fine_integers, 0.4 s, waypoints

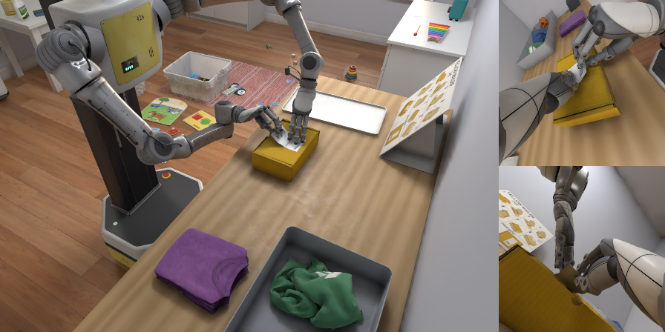R 604 144 865, 88 -16 -45, 47 10 88, 0, tips 17 43 133, 25 56 134, 5 54 135, -11 46 60. L 639 251 835, -3 13 -99, -24 96 13, 40, tips 30 -105 101, 29 -155 105, 3 -167 108, -19 -156 106. Base. Camera 1016 -789 1633, -36 64 -68, 87 49 0
60360,14442,86464,15011,14959,7412,0,1744,4328,13308,2510,5564,13450,538,5376,13474,-1082,4615,6015,63936,25108,83480,3872,-30920,-2043,4025,3045,-10470,10103,2925,-15487,10463,329,-16743,10804,-1910,-15627,10556,0,0,0

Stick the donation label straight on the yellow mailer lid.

60409,14439,86375,15021,14964,7395,0,1040,6010,12667,2350,4883,13166,531,4576,13010,-1078,4534,6081,61640,25228,82870,3728,-30902,-2166,3889,3039,-10451,10158,2925,-15488,10462,546,-16409,11142,-1929,-15700,10479,0,1,1
